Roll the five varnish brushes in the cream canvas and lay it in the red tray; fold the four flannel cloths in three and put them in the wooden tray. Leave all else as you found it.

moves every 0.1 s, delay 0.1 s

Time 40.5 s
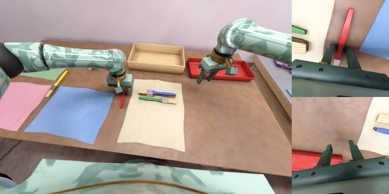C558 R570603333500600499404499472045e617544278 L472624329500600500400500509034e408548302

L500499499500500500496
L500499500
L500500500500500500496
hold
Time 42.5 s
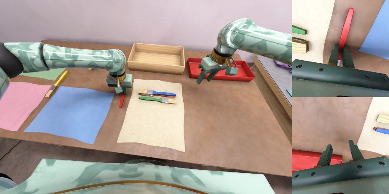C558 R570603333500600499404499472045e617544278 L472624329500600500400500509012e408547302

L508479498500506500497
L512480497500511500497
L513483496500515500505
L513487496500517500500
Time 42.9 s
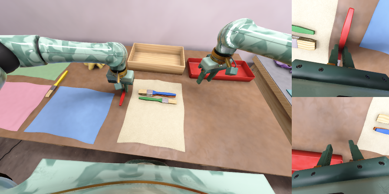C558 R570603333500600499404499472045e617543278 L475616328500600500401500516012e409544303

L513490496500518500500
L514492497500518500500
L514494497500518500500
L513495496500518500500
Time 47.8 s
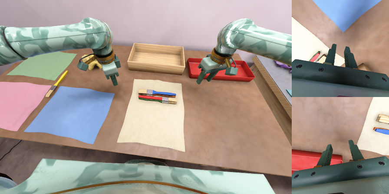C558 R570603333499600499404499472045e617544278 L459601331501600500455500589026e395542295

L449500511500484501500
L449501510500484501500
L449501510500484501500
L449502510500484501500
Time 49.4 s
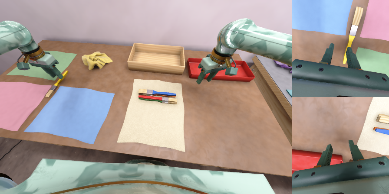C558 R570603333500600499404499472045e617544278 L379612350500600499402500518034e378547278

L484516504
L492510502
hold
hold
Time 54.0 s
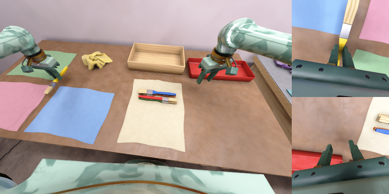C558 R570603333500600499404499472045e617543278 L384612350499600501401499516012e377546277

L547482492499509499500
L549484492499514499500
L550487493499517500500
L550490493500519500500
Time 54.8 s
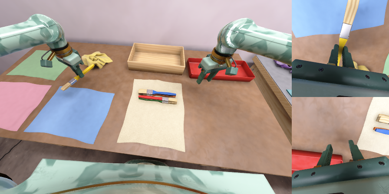C558 R570603333500600499404499472045e617543278 L424603343500600500418499557012e382542283

L546496493499519500500
L546497493499519499500
L545497492500518499500
L546498492500518499500
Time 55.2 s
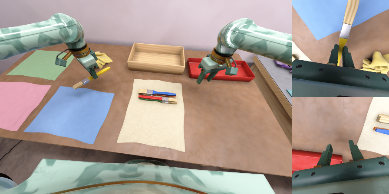C558 R570603333500600499404499472045e617543278 L443602339500600500436500577012e389542290

L546499492500518500500
L546500492500519500500
L545500492500519499500
L545501492500518499500
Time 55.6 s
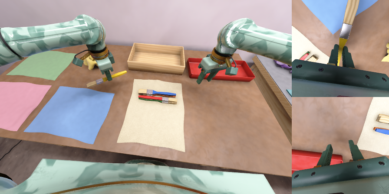C558 R570603333500600499404499472045e617543278 L462602336500600500459500591012e400543298

L546502492500518499500
L547502492500518500500
L548503492500519500500
L548504492500519499500
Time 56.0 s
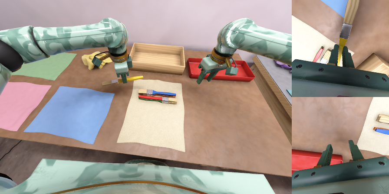C558 R570603333500600499404499472045e617543278 L481603333499600500485500599012e414544305

L549506491500518499500
L549507491501517499500
L549509491501514499500
L548511491500510499500
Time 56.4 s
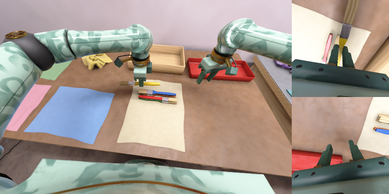C558 R570603333500600499404499472045e617543278 L499606330500600500507500600012e427547308

L544513492500505500500
L537515494
L526517495
L516517497
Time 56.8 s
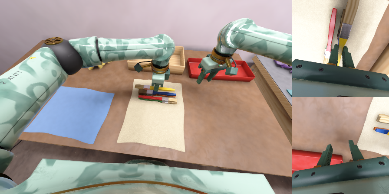C558 R570603333500600499404499472045e617543278 L517613326499600500514501599012e447552308

L507514499
L502510499
L500507499
L499506500500500500510
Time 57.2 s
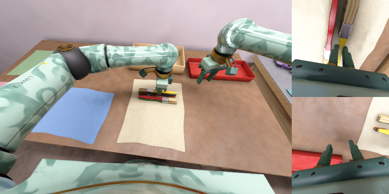C558 R570603333500600499404499472045e617543278 L519618326500600500514500599012e449555307

hold
hold
hold
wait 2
L499490501
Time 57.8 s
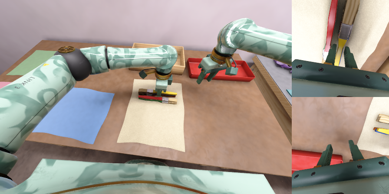C558 R570603333500600499404499472045e617543278 L519619326500600500514500599022e449556307

L497482503
L493478507500497499500
L489480511500493500500
L488485512500488500500
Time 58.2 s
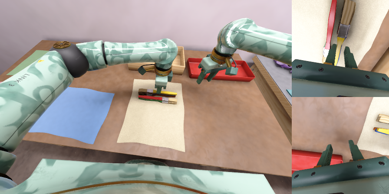C558 R570603333499600499404499472045e617543278 L517612328500600500511500599022e446551308

L490491511500484500503
L491495509500482500500
L492496509500482500500
L492497509500482500500
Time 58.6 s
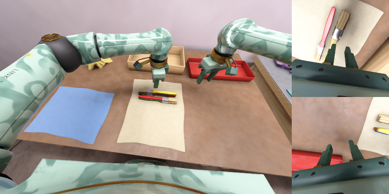C558 R570603333499600499404499472045e617543278 L513608333500600500488500599025e444548309

L491497509500482501500
L491498509500482501500
L492499508500482500500
L492500508501482500500
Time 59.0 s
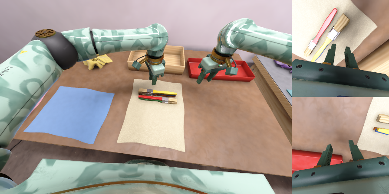C558 R570603333499600499404499472045e617543278 L509608337500600500463500593025e442546309

L492500508501482500500
L492501508500483500500
R499499500500500500497 L492501508500483500503
R495501502500502499500 L492502508500482500500
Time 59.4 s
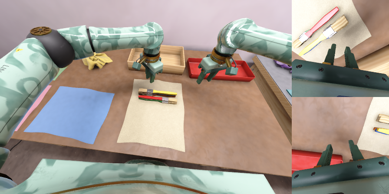C558 R570603333499600499404499472045e617543278 L506608341500600500440500580027e441545309

R489503504500504499500 L492502508500482500500
R484505506501507500500 L492503508500482500500
R480506508501508500495 L492503508500482500500
R477508510500510500500 L493504507500482500500
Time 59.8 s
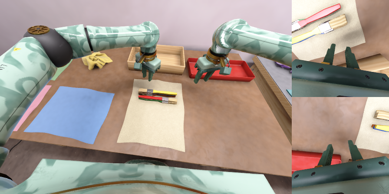C558 R565605335500600500402500479037e613544282 L503609344500600500421500562028e440545309

R475509511500511500497 L493504507500482500500
R472512512501512500500 L493505507500482500500
R470514512501513500497 L493505507501482500503
R471515512500513501500 L493507507501483501500
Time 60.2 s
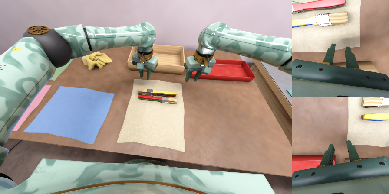C558 R554609340500600499400500495031e603546289 L500611347500600500408500539030e439545309

R475516511501511501500 L493507507500483500500
R479517509501509500500 L494509506500482500500
R482516507501508500500 L493511506500483500500
R487516505500505500500 L494515505500488500500
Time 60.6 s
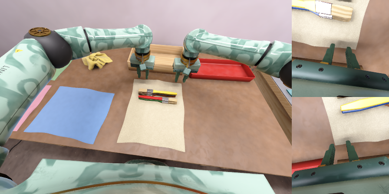C558 R544616344500600499401500511031e593550294 L497615351500600500401500514031e439546309

R492514503500503500500 L496516504500494500500
R496509501 L498511501
hold
hold
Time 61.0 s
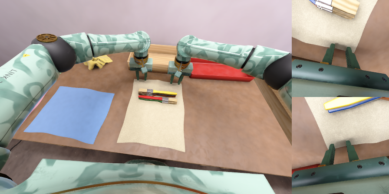C558 R541621346500600499401500515031e590552295 L496620352500600499400500506031e440549309

L500500500
L500500500
hold
hold
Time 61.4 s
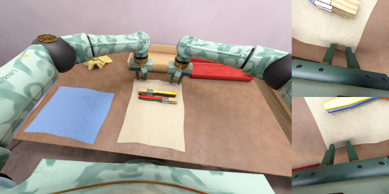C558 R541621346500600499401500515031e591552295 L496620352500600500400500506031e440549309

R500499499 L500499499
R501498499
L500499499
R500499499
hold
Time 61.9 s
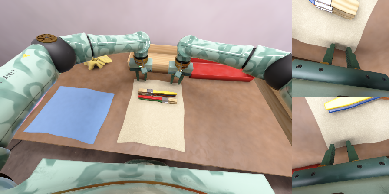C558 R541621346500600499401500515031e591552295 L496620352500600500400500506031e440549309

hold
R500502500 L499502500
R500505500501499500500 L499505500
R501506501 L498506500
R501505501500499500500 L498505500
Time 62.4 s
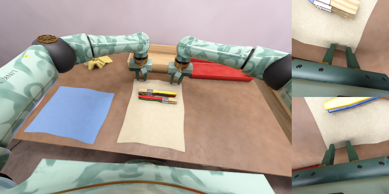C558 R541622346500600500401500515031e591553295 L496621352500600500400500506031e440550309

R500503500 L499503500
hold
R500500499
hold
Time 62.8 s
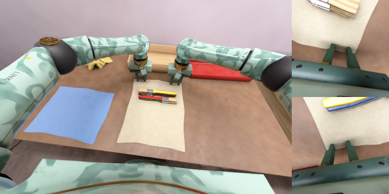C558 R541624346500600500401500514031e590554295 L495623352500600500400500506031e440551308

hold
R500501500 L500501499
R500502500 L500502499
R500501499500500500497
R500501499500500500496 L500500500500500500497
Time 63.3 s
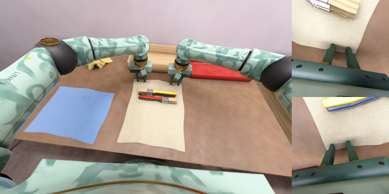C558 R541624346500600500401500514028e590554295 L495624352500600500400500506031e440551309

L500500500500500500508
hold
R501501500500500500503
hold
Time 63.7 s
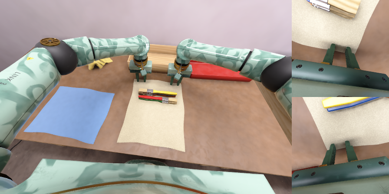C558 R541624346500600500401500514030e591554295 L495624352500600500400500506029e440551309

hold
R500501499
hold
hold
L500501500
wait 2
R500502500 L499502500
R500503499 L499503500
hold
L500503500
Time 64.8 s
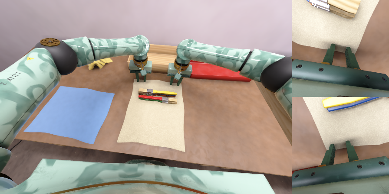C558 R541624346499600500401499514030e591554295 L495624353500600500400500506029e440552309

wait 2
R499503500499500500493 L501503500500500500494
R498503500 L502503500
R498503500500500499494 L502503500500500501495
R498503500 L502503499
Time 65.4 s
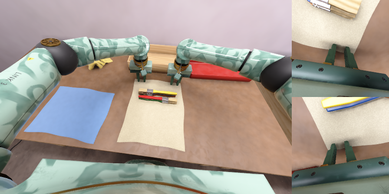C558 R541624346499600500401499514018e590554295 L496624353500600500400500506019e441552309

R498503500500500500496 L502503499500500500494
R497503500499500500493 L503503499
R497503500499500500495 L503503500500500500496
R497502500500500500496 L504503500
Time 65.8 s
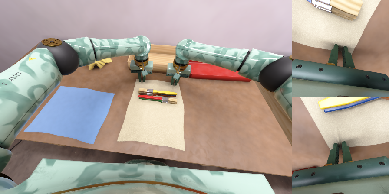C558 R540624347500600500401500514008e589554295 L497624353500600500400500506009e442552309

R497502500 L503503499499500500497
R497502500500500500497 L503503499
R497502500 L503502499500500500497
R497502500 L503502499
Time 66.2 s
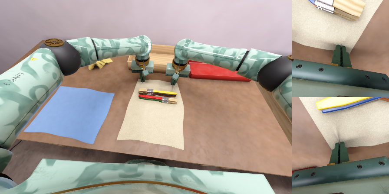C558 R539624347500600500401500514002e589554296 L498624353500600500400500506003e443552309

hold
L501503500500500500504
R499502500499500500504
hold
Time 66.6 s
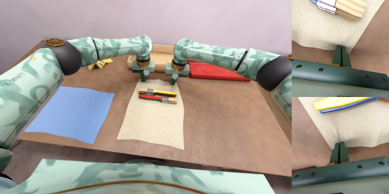C558 R538624347500600500401500514002e588554296 L498624353500600500400500506002e443552309

hold
hold
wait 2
R500496499501500500500 L500497499
R500491498502500500500 L500491498501500499500
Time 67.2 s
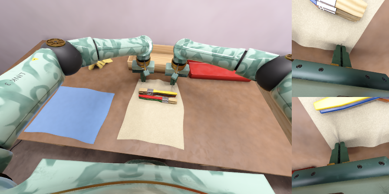C558 R538624346500600500401500514002e588554296 L498623352500600500400499506002e443551308

R500487497503500500500 L500487497503500499500
R499486496503500499500 L500485496504500499500
R499485496504500499500 L500486496504501500500
R499486495504500499500 L500486496504501500500
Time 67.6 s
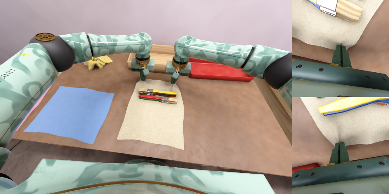C558 R538618345501600505401500514002e591550295 L498618351501600505400500507002e439547309

R499486494505500499500 L500485494505501499500
R498485492507500499500 L499485492507500499500e486484500
R498485490508500499500 L498485490508501499500
R498486488509500499500 L499486488509501499500
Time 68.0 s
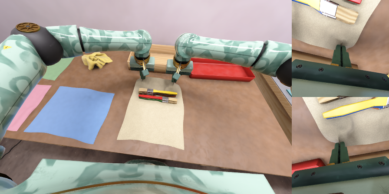C558 R538612342502599514401500514002e596546293 L498612348502599515400501508002e433541309

R498488486510500499500 L499487486510501498500
R497488485511500499500 L499488485511501498500
R497489483512500499500 L498489484512501499500
R498491482512500498500 L497491483513501499500
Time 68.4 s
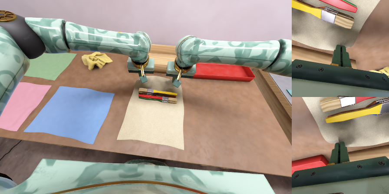C558 R537607336503595530401499514002e601543291 L497607342504595530400502509002e427536308

R498494482513500497500 L498494482513501499500
R497497482514500498500 L498496482513501499500
R497500482514500498500 L498499482514501499500
R497502482513500498500 L499502482514501499500
